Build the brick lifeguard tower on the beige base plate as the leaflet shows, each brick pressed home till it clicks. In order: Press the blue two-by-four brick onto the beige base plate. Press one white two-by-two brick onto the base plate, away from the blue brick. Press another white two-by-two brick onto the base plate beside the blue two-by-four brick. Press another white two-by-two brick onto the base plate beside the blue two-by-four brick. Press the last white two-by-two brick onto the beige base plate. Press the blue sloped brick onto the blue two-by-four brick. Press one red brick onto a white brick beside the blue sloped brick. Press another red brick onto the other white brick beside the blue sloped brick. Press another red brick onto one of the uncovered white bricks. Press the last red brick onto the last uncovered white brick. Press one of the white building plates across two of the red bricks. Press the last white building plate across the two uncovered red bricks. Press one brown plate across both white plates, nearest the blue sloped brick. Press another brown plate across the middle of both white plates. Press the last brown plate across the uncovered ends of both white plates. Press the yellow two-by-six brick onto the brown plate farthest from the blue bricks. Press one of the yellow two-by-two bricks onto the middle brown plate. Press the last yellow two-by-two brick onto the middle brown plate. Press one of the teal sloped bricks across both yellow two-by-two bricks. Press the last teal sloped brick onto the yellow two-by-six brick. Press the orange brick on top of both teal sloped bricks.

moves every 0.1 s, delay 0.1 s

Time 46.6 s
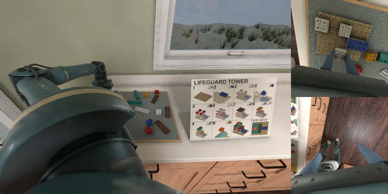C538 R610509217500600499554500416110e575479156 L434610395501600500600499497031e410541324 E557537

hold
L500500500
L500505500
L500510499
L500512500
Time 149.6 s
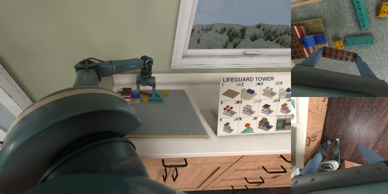C538 R610509217500600499554500416110e576479156 L499604397500600500589500455095e443544350 E557537

L453500513500535500500
L453500513500536500500
L453500513500536500500
L453499513500535500500
L454499513500535500500
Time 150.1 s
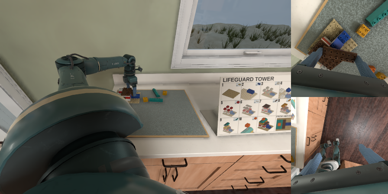C538 R610509217500600499554500416110e576479156 L472604405500600501539501408095e430537343 E557537

L457499512500533500500
L462500510500529500500
L474501507500520500500
L486500504500511500500
L495500502
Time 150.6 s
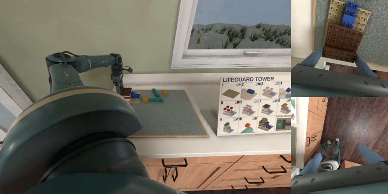C538 R610509217500600499554499416110e576479156 L456604409501600501498501400095e427535340 E557537

hold
L500500500500501500500
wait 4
L501500500
hold
hold
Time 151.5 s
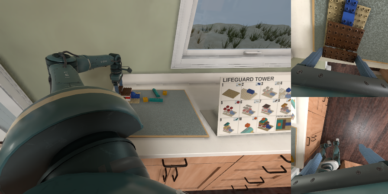C538 R610509217500600499554499416110e576479156 L455604410501600501495501400095e427535340 E557537

hold
L500502499
L499505499
L498507499
L499507499499500500500
L502504499
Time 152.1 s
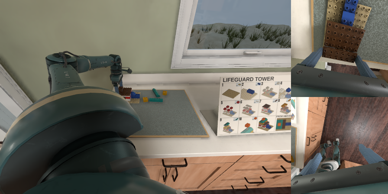C538 R610509217500600499554499416110e576479156 L455606409501600501495501400095e427535340 E557537

L503501500
L501501501
L498501502
L498501500
L499501497
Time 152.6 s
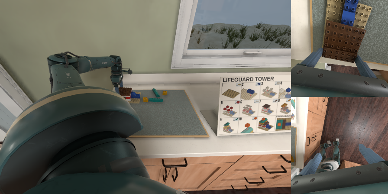C538 R610509217500600499554499416110e576479156 L455607410501600500495500400095e427536341 E557537

L500504498
L500509500
L500513500
L500516500499500501500
L500516500
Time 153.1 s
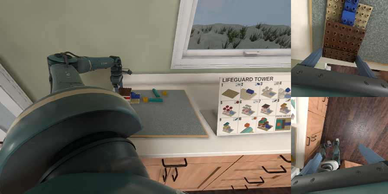C537 R610509217500600500554500416110e575479157 L455607410501600501495501400095e427536342 E557537

hold
hold
hold
L500506500499500500500
L501500500
L501499499
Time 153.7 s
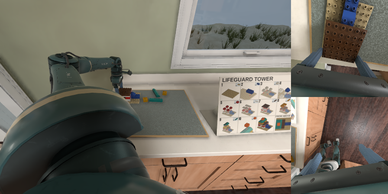C537 R610509217500600500554500416110e575479157 L455608410501600501495501400095e427536341 E557537

L501498499500500499510
L500499499500500499509
hold
hold
hold
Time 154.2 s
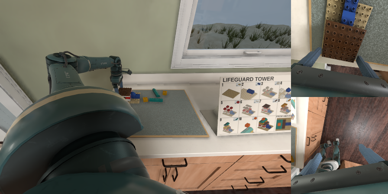C538 R610509217500600499554499416110e576479156 L455607409501600501495501400104e427535340 E557537

hold
L500493500e498503500
L501486500
L502480496500499500500
L503480489500498501460
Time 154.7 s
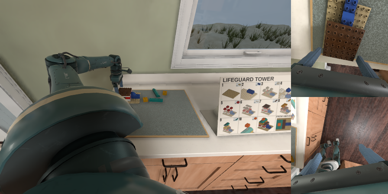C538 R610509217500600499554499416110e576479156 L455605409501600501495501400104e426536340 E557537

L508486473500496500460
L512495457500494500460
L516500444500491500460e475485473
L518501438500490500465e477486472
L519500436499490500500e480487473
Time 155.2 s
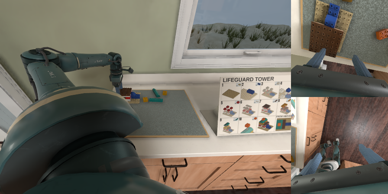C538 R610509217500600499554499416110e576479156 L460599392501600501504501400075e417530331 E557537

L519501434499490500500e484486475
L520501434499490500500e487489478
L520502434499490500500e489491481
L519506437499490499500e492493485
L518513441499490499500e497495493
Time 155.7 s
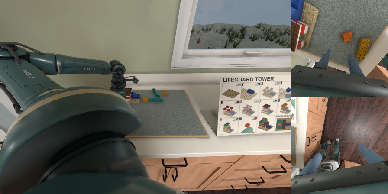C538 R610509217500600499554499416110e576479156 L471600355500600502524502403049e408523317 E557537

L514522454499493500500
L509527470500496500500
L504523486
L501514495
L500506499
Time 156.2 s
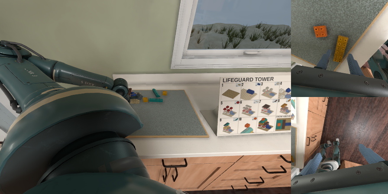C538 R610509217500600499554499416110e576479156 L476610337500600501533501406049e410523320 E557537

hold
hold
L500506500
L500512500
L500515500
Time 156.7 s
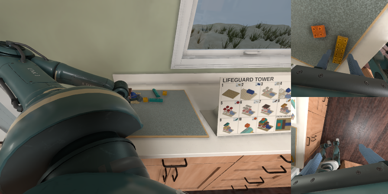C538 R610509217500600499554499416110e576479156 L476613337501600501533501405049e411523322 E557537

L499513500
L499511500
L500509500
hold
L500502500
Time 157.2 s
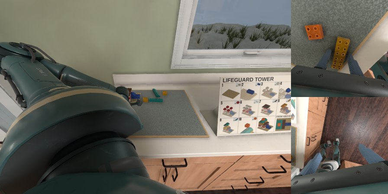C538 R610509217500600499554499416110e576479156 L476619337501600501532501405049e412524324 E557537

hold
L500500500500499500460
L500500500500499500460
L500500500500500500460
L500500500500500500466
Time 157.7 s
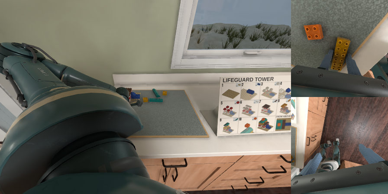C538 R610509217500600499554499416110e576479156 L476619337501600501533501406031e412524324 E557537

hold
hold
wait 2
L499495504499499500500
L497488510499496500500
L493477524500489500500e491498487
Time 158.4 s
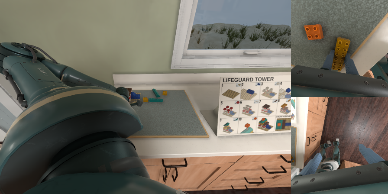C538 R610509217500600499554499416110e576479156 L475618338501600501534500406031e412524324 E557537

L489469537501482500500e491500486
L486467549500477500500e493501491
L484471555500474500500e500503501
L483481558500472500500e506504510
L483492559500472500500e509508516
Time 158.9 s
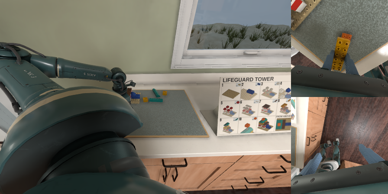C538 R610509217500600499554499416110e576480156 L469603361501600500567500426031e410525321 E557537

L482498559500472500500
L483500559501473501500
L483500559501473501500
L483501558501473501500
L484501553501474500500
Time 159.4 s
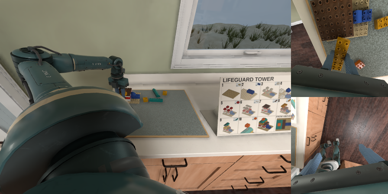C538 R610509217500600499554500416110e576479156 L460601392501600500594499467031e419530333 E557537

L486501545501478501500
L490501531501486501500
L495501516501493501500
L498500506
hold
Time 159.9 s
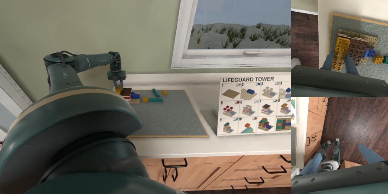C538 R610509217500600499554499416110e576479156 L455602409501600500600499495031e426535340 E557537

hold
hold
L500503500
L501506500
L501507500
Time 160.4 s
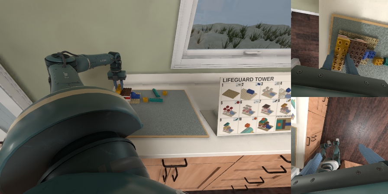C538 R610509217500600499554499416110e576479156 L455603410501600500600499495031e427535340 E557537

L500505499
L499502498
L500501497
L501501500
L502501502
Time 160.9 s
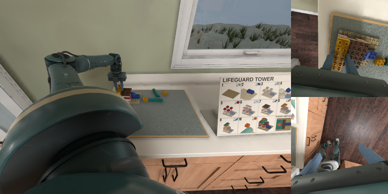C538 R610509217500600499554499416110e576479156 L455604409501600500600499495031e426535340 E557537

L500501502
L498502500
L497506499
L498512499500500501500
L499518499499500502500
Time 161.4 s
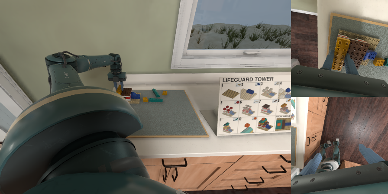C538 R610509217500600500554500416110e575479156 L455604410501600501600499495031e426535341 E557537

L499523498
L498523498
L498520498
hold
hold
L499509499
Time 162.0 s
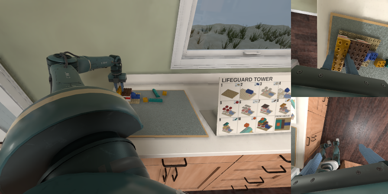C537 R610510217500600500554500416110e575480157 L455605410501600502600499495031e427536342 E557537

L500500500499500501500
L500498500
L500498500499500500510
hold
hold
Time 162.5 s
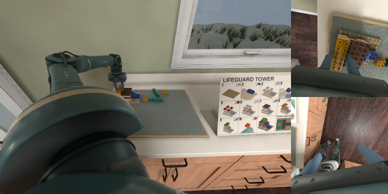C538 R610509217500600499554499416110e576479156 L455605409501600501600499495040e426535340 E557537

hold
hold
hold
L500494500
L500488500
L501484500
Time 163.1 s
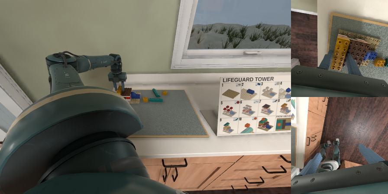C538 R610509217500600499554499416110e576479156 L455603409501600501600499495041e426535340 E557537

L504483500500500500507
L513489502501501500500
L525496504502502500500
L542501506503503500500
L554501508504503500500
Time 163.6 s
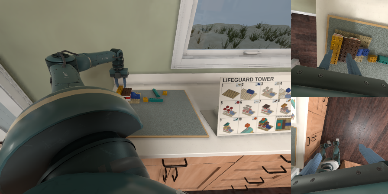C538 R610509217500600499554499416110e576479156 L461597410501600502600499494041e428536341 E557537

L561501509505503500500
L562501509505503500500
L562501509505504499500e536514518
L562501508505504499500
L562504509505504499500
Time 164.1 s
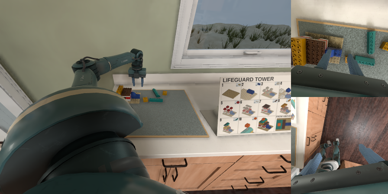C538 R610509217500600499554499416110e576479156 L491598414502600510599500488048e443544350 E557537

L562510508505503499500
L562516509505503499500
L561521509505504499500
L557523508504504499500
L549521507504503499500
